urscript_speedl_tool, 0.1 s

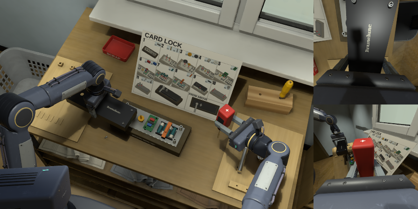R 240 1131 577, -63 31 71, 74 -1 67, 42. L -210 1260 708, 0 100 0, -48 0 -88, 92. Base. Camera 1413, 1 87 49, 100 -1 0

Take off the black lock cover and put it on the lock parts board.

speedl(in_tool([0.000, 0.000, 0.000, 0.00, 0.00, 0.00]), a=5) # right
rq_move(181) # right
speedl(in_tool([-0.223, 0.033, 0.005, 0.00, 0.00, -0.19]), a=5) # left
rq_move(65) # left
set_base([0.000, 0.000, 0.00])
